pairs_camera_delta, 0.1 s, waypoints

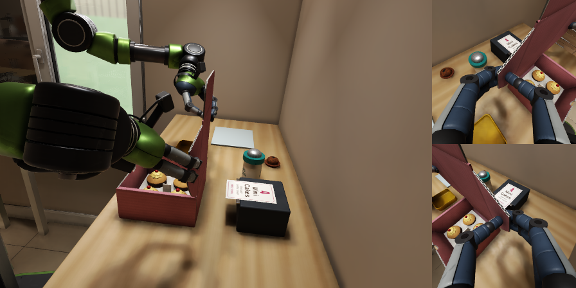R -49 38 453, 59 35 73, 63 37 -68, 1, tips 0 -10 144, 12 4 145, -12 13 146. L -22 -80 711, 48 82 -31, -77 22 -61, 1, tips 0 10 143, 12 -4 145, -12 -13 146. Base. Camera 418, 8 -90 -42

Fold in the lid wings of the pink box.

R: position x=-27 y=-10 z=+16 rotation rx=-0.3 ry=+3.0 rz=+1.3 grip=-1 thumb thumb_x=+0 thumb_y=+8 thumb_z=-3 index index_x=+0 index_y=-7 index_z=-3 middle middle_x=+0 middle_y=-9 middle_z=-3 | L: position x=-26 y=+2 z=-10 rotation rx=+0.2 ry=-7.3 rz=-3.5 grip=-1 thumb thumb_x=+0 thumb_y=-8 thumb_z=-3 index index_x=+0 index_y=+6 index_z=-3 middle middle_x=+0 middle_y=+7 middle_z=-3 | base forward=+0 left=-1 turn_left=+0.0
